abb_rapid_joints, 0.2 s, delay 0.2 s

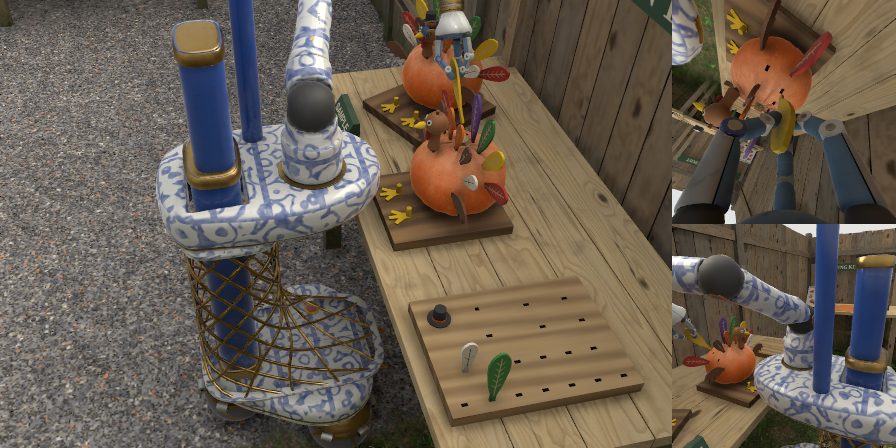R joints -82 64 -86 88 29 86 -2, 457 161 292, -3 -56 -83, 100 -1 -3, 2, tips 0 -11 146, 6 6 144, -5 6 144. Torso joints 515. Base. Camera -174 -1303 1230, 16 72 -68, 98 -21 0
MoveAbsJ [-82.0,63.6,-85.5,88.3,29.2,86.4,-2.5], vmax, fine, tool0;
g_MoveTo 1.8;
Set_thumb [0.0,-10.8,146.0];
Set_index [5.8,5.7,143.8];
Set_middle [-5.3,5.6,143.5];
Set_torso [514.7];
Set_base [0.0,0.0,0.0];

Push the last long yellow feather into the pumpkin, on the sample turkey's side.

MoveAbsJ [-81.5,64.6,-84.2,88.9,29.7,85.6,-2.0], vmax, fine, tool0;
g_MoveTo 2.6;
Set_thumb [0.0,5.9,136.1];
Set_index [-10.1,-5.5,131.8];
Set_middle [9.1,-4.9,131.7];
